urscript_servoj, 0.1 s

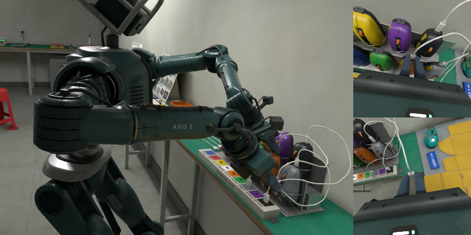R joints 109 75 -111 113 86 -42 10, 519 -283 975, 60 35 -72, 51 -86 0, 15. L joints 106 -2 -113 81 66 -87 116, 564 4 956, 63 36 -69, 50 -86 0, 11. Torso joints 346. Base. Camera 387 -961 1307, -14 95 -28, 98 17 7
servoj([1.8952, 1.3044, -1.9308, 1.9774, 1.5082, -0.7377, 0.1804]) # right
rq_move(221) # right
servoj([1.8417, -0.0342, -1.9780, 1.4179, 1.1563, -1.5244, 2.0201]) # left
rq_move(230) # left
set_torso([0.346])
set_base([0.000, 0.000, 0.0000])

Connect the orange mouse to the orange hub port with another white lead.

servoj([1.8924, 1.3010, -1.9320, 1.9726, 1.5095, -0.7349, 0.1786]) # right
rq_move(255) # right
servoj([1.8309, -0.0397, -1.9998, 1.4110, 1.1691, -1.4994, 2.0242]) # left
rq_move(255) # left
